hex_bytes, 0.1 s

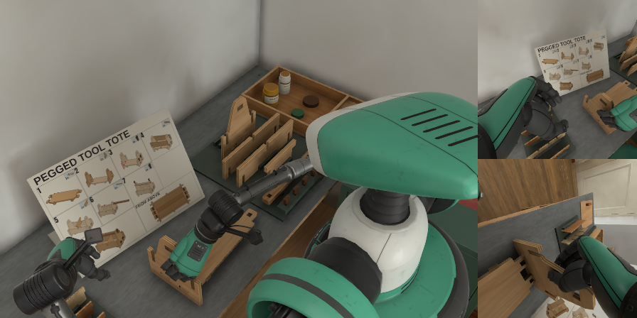R -132 1003 657, -42 82 39, -35 25 -90, 3, tips 19 37 124, 17 57 122, 3 52 123, -13 58 122, -28 68 109. L -271 814 536, 39 87 31, 63 -1 -78, 34, tips 15 -23 124, 21 -71 125, 4 -71 125, -12 -72 122, -27 -74 109. Base. Camera 1131, 0 70 71, 100 0 0

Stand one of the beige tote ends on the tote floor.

8077DC800800800800FFF800800800800800800800800800800800800800800800800800800800800800A6E800800800800800800800800800800800800800800800800800800
